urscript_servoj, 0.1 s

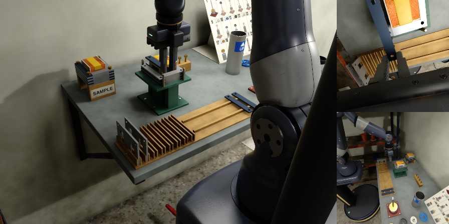R joints 5 28 91 0 59 -5, 490 -38 174, 3 0 -100, 0 -100 0, 18. Torso joints 525. Base. Camera -153 405 566, 67 -47 -58, -56 -83 1
servoj([0.0882, 0.4958, 1.5851, -0.0012, 1.0331, -0.0908])
rq_move(213)
set_torso([0.525])
set_base([0.000, 0.000, 0.0000])

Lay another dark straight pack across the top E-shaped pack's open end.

servoj([0.0786, 0.5793, 1.5006, 0.0003, 1.0273, -0.0804])
rq_move(255)
set_base([0.000, 0.000, 0.0004])
